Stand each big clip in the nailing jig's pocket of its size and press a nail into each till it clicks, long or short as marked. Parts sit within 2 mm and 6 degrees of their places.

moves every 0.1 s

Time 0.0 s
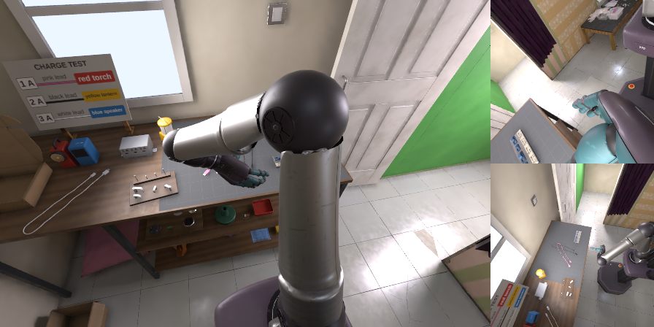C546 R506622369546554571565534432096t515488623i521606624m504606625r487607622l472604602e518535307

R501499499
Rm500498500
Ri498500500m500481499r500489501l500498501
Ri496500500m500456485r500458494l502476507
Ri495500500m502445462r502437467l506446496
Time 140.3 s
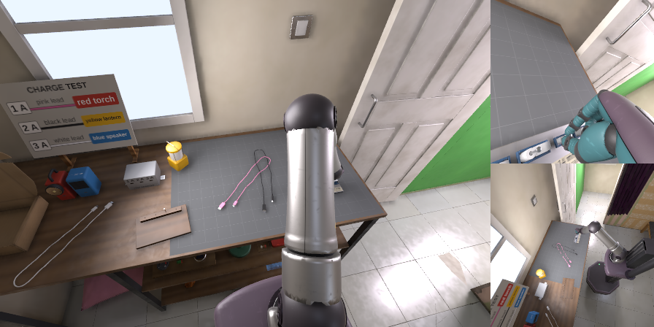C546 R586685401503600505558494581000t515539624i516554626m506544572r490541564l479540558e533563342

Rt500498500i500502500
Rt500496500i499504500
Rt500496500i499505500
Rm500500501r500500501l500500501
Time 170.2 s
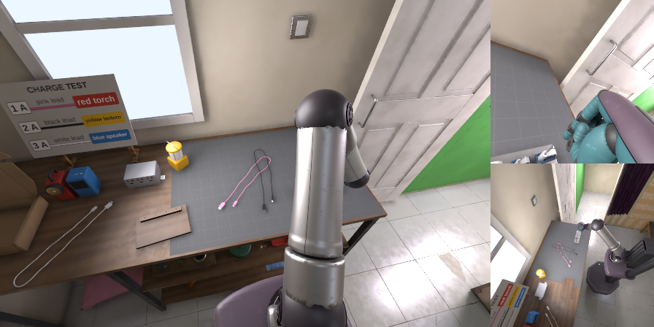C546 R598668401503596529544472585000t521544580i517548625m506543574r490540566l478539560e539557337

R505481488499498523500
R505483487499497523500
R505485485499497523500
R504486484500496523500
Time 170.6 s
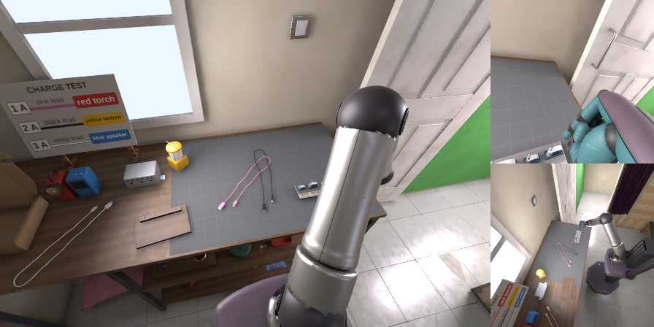C546 R598662397477593528548485587000t521544580i517548625m506543574r490540566l478539560e553551327

R503487483500495523500
R503486481500495522500
R503487481500495520500
R502491485500496514500
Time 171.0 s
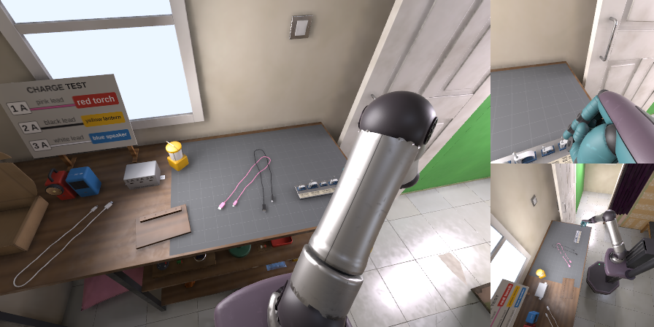C546 R598658392455585527546496589000t521544580i517548625m506543574r490540566l478539560e561551323

R501495492500498507500
hold
hold
hold
Rt500500502i500503501m500500501
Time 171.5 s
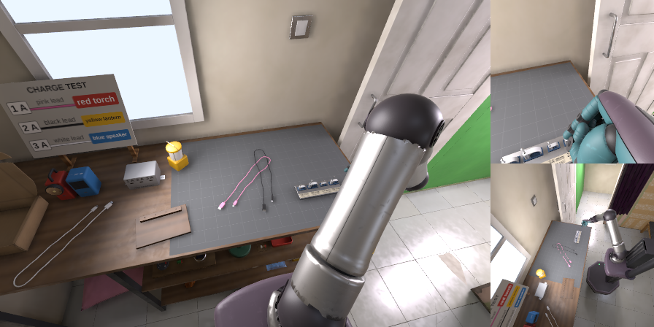C546 R598656389447581526544500590000t521544580i517548625m506543574r490540566l478539560e563552323

Rt499498518i499517504m499501512r500499505l500500501
Rt497481538i500536504m498512532r499502527l501497514
Rt495458540i502546500m498539546r498529551l498510538
Rt496448524i504540496m499559536r498557548l494543546
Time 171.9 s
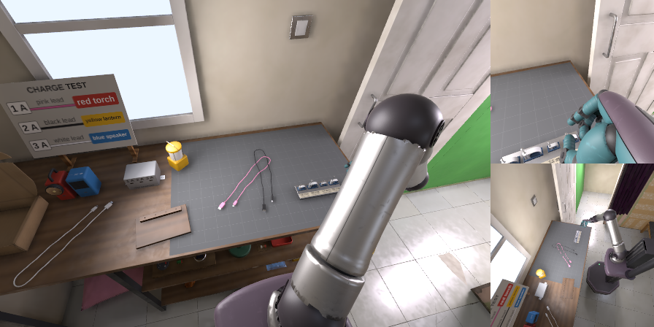C546 R598656389447581526544500590027t518527618i517582629m504556609r489543596l478536578e563552323

Rt498464506i504524495m500550516r499557527l493563528
Rt499482498m500523502r500533506l496553504
Rt499494498m500509499r500515498l500525494
Rr500509498l501509495
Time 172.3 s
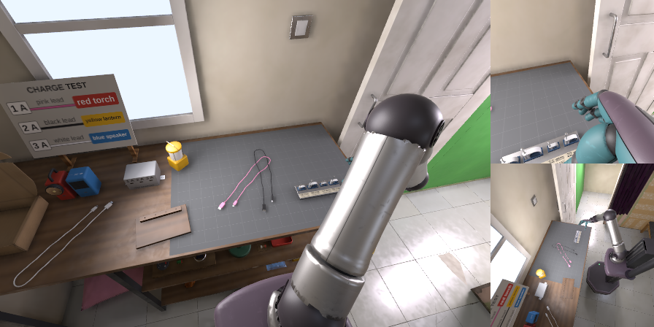C546 R598656389447581526544500590096t515490624i521604625m504603625r488600623l472601604e563552323

Rm500503500l500504498
hold
hold
hold
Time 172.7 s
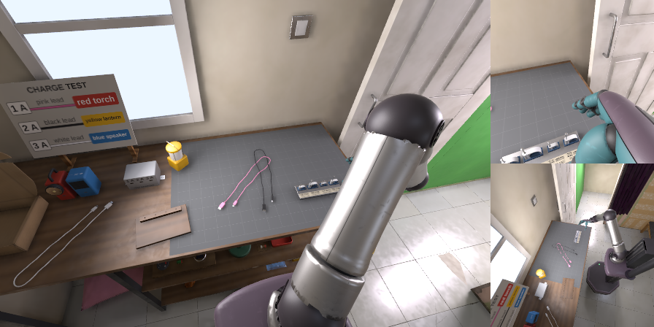C546 R598656389447581526544500590096t515488623i521604625m504607625r488606622l472604602e563552323

hold
hold
hold
hold
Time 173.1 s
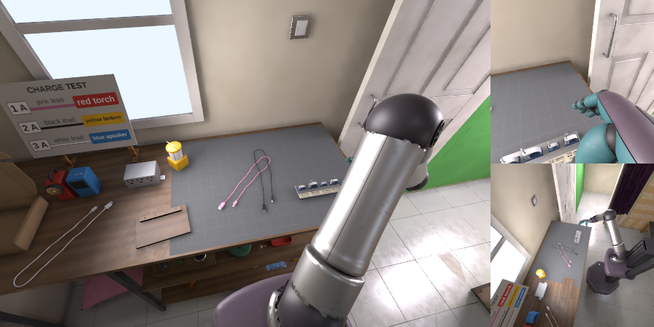C546 R598656389447581526544500590096t515488623i521604625m504607625r488606622l472604602e563552323

hold
hold
